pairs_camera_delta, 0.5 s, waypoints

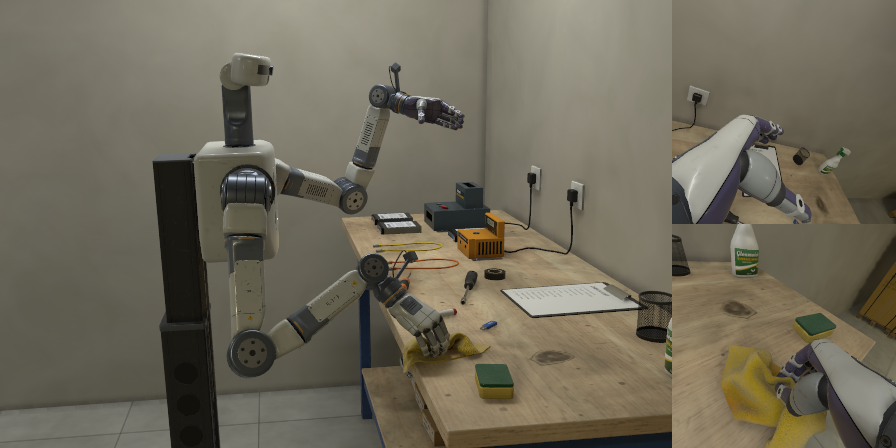R 227 271 1565, 39 83 40, 59 10 -80, 0, tips 16 45 121, 19 61 126, 4 58 125, -12 53 120, -27 55 109. L 293 -293 1959, 25 57 -78, -97 11 -22, 96, tips 15 12 123, 21 -106 124, 4 -106 125, -13 -107 122, -28 -104 102. Base. Camera 1543, -3 -97 -22

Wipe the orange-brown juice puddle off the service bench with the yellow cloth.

R: position x=+18 y=-10 z=+49 rotation rx=+0.2 ry=-0.1 rz=+0.3 thumb thumb_x=+3 thumb_y=+21 thumb_z=-11 index index_x=+0 index_y=-20 index_z=-8 middle middle_x=+1 middle_y=-7 middle_z=-3 ring ring_x=+0 ring_y=+1 ring_z=+0 little little_x=+0 little_y=+1 little_z=+0 | L: position x=+1 y=+1 z=+0 | base forward=+0 left=+0 turn_left=+0.0
